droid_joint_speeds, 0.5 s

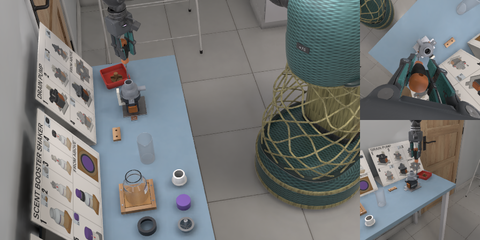R joints 153 14 1 88 -11 -65 90, 786 -342 247, 1 5 -100, 100 -3 1, 31. Torso joints 487. Camera 1584 916 1433, -43 -53 -73, -73 68 -6

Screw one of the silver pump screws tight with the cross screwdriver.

[-0.05, -0.39, -0.45, -0.01, 0.61, 0.06, 1.59, 1.00, -0.002]
